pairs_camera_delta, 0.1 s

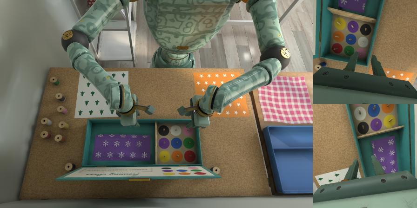R -79 62 745, 17 40 90, 1 91 -41, 39. L 132 65 750, -24 39 89, 0 -92 40, 39. Base. Camera 842, 3 -37 -93

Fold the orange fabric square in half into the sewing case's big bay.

R: position x=-1 y=+0 z=+0 | L: position x=-1 y=+0 z=+0 | base forward=+0 left=+44 turn_left=+0.0
